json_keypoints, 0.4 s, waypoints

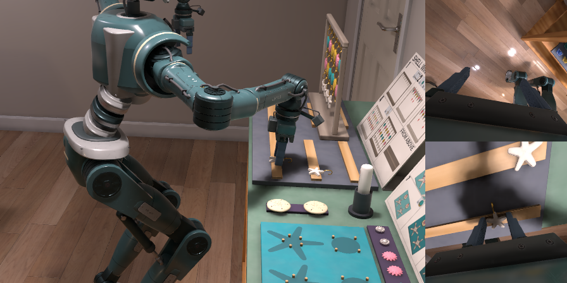R 304 -418 37, -9 7 -99, -48 -88 -2, 43. L 362 431 130, 0 0 -100, 0 -100 0, 110. Base. Camera -468 -1621 722, 39 82 -41, 91 -42 2
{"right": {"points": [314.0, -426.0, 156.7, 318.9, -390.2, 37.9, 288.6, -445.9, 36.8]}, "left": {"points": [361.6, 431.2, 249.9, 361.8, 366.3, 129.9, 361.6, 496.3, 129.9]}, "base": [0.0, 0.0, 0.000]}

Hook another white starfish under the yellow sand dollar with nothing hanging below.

{"right": {"points": [308.0, -421.6, 168.2, 316.5, -391.9, 48.9, 290.1, -440.6, 47.8]}, "left": {"points": [361.8, 431.2, 249.9, 362.1, 366.2, 129.9, 361.9, 496.2, 130.0]}, "base": [-0.1, 0.0, 0.000]}
